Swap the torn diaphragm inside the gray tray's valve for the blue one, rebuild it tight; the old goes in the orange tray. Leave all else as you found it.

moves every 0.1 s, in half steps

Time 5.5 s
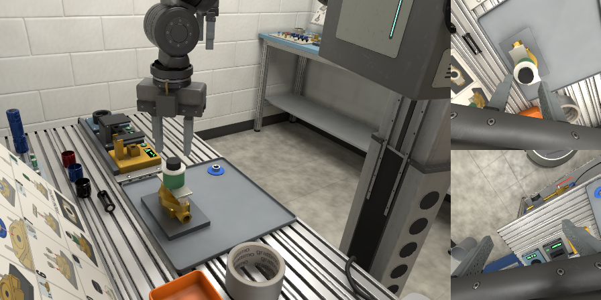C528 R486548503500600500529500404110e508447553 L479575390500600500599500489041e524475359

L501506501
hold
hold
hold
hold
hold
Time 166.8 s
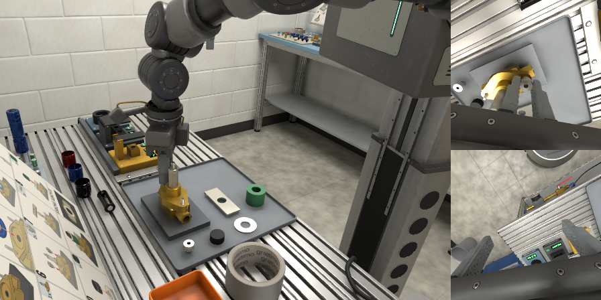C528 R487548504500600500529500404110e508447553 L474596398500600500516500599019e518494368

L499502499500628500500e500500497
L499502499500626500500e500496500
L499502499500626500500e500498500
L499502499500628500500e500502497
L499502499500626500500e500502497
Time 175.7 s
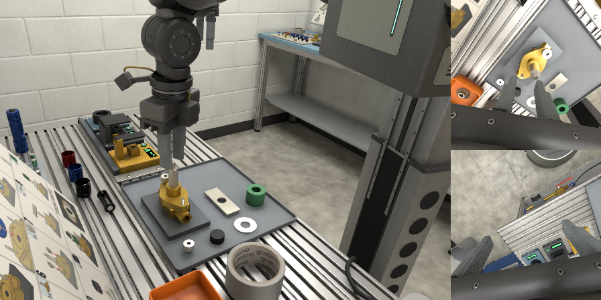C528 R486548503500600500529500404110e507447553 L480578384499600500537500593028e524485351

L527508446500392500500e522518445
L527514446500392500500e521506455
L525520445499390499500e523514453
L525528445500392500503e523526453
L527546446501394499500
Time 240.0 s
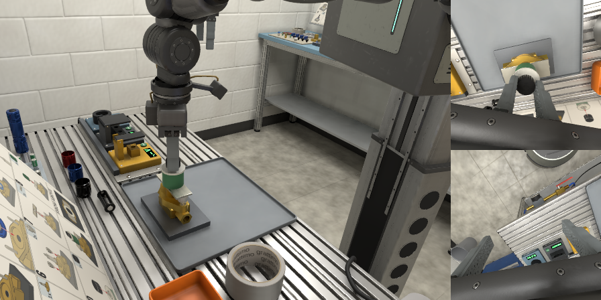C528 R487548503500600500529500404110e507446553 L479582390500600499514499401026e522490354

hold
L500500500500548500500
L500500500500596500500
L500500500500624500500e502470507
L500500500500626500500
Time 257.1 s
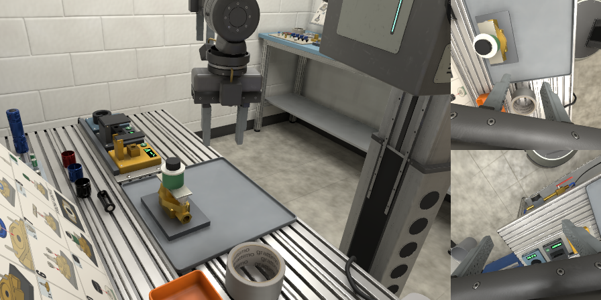C528 R486548503500600500529500404110e507446553 L502568388500600500598500520048e533467344

hold
hold
hold
hold
hold
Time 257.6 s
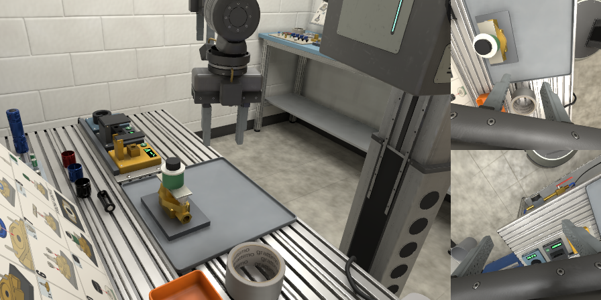C528 R487548503500600500529500404110e507446553 L502567388500600500598500520048e533467344

done
